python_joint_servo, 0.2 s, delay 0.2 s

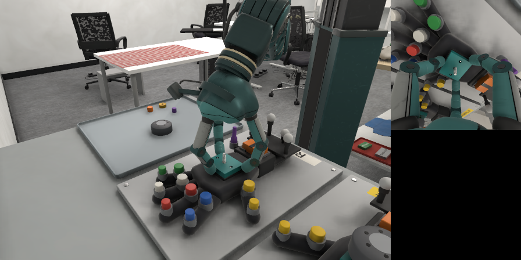R joints -79 21 91 -21 -78 -149, 212 452 63, 0 0 -100, -71 -71 0, 55, tips 0 -32 152, 32 18 153, -34 19 153. Torso joints 717. Base. Camera 211 845 332, 12 -88 -47, -99 -12 -3
arm.servo_j([-1.372, 0.367, 1.597, -0.374, -1.365, -2.595])
arm.gripper.move(0.055)
arm.move_thumb(0.000, -0.032, 0.152)
arm.move_index(0.032, 0.018, 0.153)
arm.move_middle(-0.034, 0.019, 0.153)
torso.move(0.717)
base.move(0.000, 0.000, 0.000)

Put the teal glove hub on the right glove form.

arm.servo_j([-1.373, 0.365, 1.596, -0.375, -1.363, -2.594])
arm.gripper.move(0.063)
arm.move_thumb(0.000, -0.038, 0.152)
arm.move_index(0.036, 0.020, 0.153)
arm.move_middle(-0.037, 0.021, 0.153)
